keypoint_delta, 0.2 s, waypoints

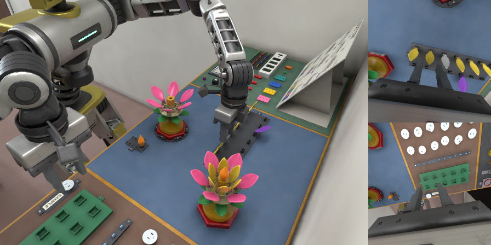R -209 396 296, 0 100 0, -57 0 -82, 38. L 131 539 560, -2 100 1, 57 0 82, 32. Base. Camera 633, 1 66 75, 100 -1 0

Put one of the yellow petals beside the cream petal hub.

L500510500
